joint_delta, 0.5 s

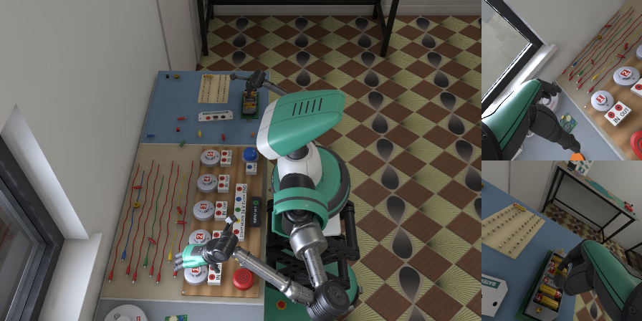R joints -31 36 64 135 26 -103 71, 251 -589 85, 17 -5 -98, -1 -100 5, 2, tips 15 35 124, 16 59 125, 7 45 63, -10 42 56, -22 42 51. L joints 101 110 -61 128 105 -78 7, 358 376 245, 0 0 -100, -97 26 0, 96, tips 15 12 123, 21 -106 124, 4 -106 125, -13 -107 122, -28 -104 102. Torso joints 219. Base. Camera 144 1052 1563, 6 -64 -77, -100 -6 -4

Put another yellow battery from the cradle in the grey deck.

R481461497515487525494498t501513495i502486495r500499501l500500500 L500501499501500501500500 B500500500
